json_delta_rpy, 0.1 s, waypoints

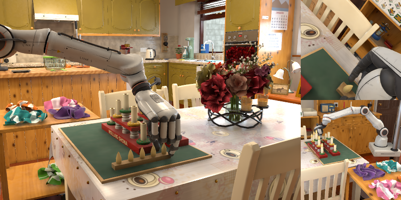R 814 18 816, 0 0 -100, 62 -78 0, 24, tips 21 35 176, 22 98 178, 9 62 105, -14 57 93, -31 56 84. Camera 695 -863 1136, 8 98 -18, 100 -9 -1

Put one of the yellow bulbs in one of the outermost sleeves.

{"arm": {"position": {"x": 0.1, "y": 0.1, "z": 0.8}, "rotation": {"roll": -0.2, "pitch": 0.3, "yaw": 0.0}, "grip": 0.09, "thumb": {"thumb_x": 0.0, "thumb_y": 10.0, "thumb_z": 0.0}, "index": {"index_x": 0.0, "index_y": -11.0, "index_z": 0.0}, "middle": {"middle_x": -0.1, "middle_y": 0.2, "middle_z": 0.3}, "ring": {"ring_x": 0.2, "ring_y": -0.5, "ring_z": -0.4}, "little": {"little_x": 0.3, "little_y": 0.0, "little_z": 0.1}}}
